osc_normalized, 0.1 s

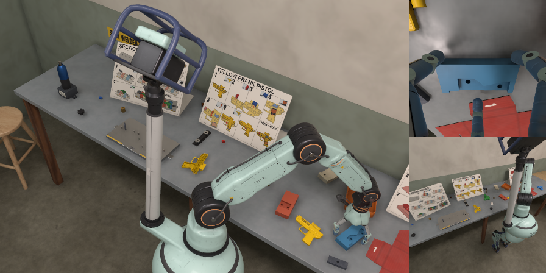R 354 -402 33, 0 0 -100, 68 -73 -1, 104, tips 0 -60 147, 52 30 147, -52 30 147. Base. Camera -757 -507 1444, 59 43 -68, 59 -81 0

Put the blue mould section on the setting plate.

[-0.001, 0.001, -0.036, 0.000, 0.000, 0.000, -0.47, 0.000, 0.000, 0.000, 0.000, 0.000, 0.000, 0.000, 0.000, 0.000, 0.000, 0.000, 0.000]
